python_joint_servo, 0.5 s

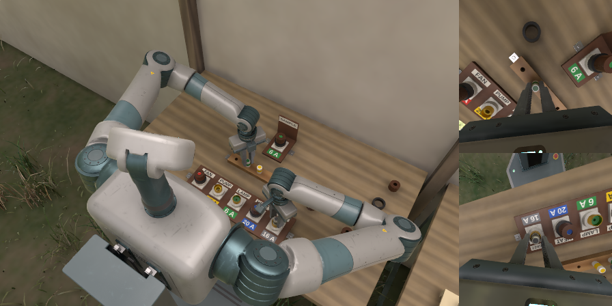R joints 63 36 -91 135 62 -93 123, 381 -129 67, 0 0 -100, 42 91 0, 33. L joints 85 26 -112 106 78 -68 -39, 543 96 49, 0 0 -100, 85 -53 0, 20. Torso joints 823. Base. Camera -150 -356 1292, 45 35 -82, 56 -83 -4
right.servo_j([1.095, 0.634, -1.583, 2.357, 1.084, -1.631, 2.143])
right.gripper.move(0.033)
left.servo_j([1.488, 0.454, -1.960, 1.842, 1.368, -1.179, -0.689])
left.gripper.move(0.020)
torso.move(0.823)
base.move(0.000, 0.000, 0.000)

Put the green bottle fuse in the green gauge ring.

right.servo_j([1.150, 0.663, -1.542, 2.388, 1.167, -1.650, 2.137])
right.gripper.move(0.065)
left.servo_j([1.506, 0.460, -1.950, 1.859, 1.385, -1.194, -0.678])
left.gripper.move(0.000)
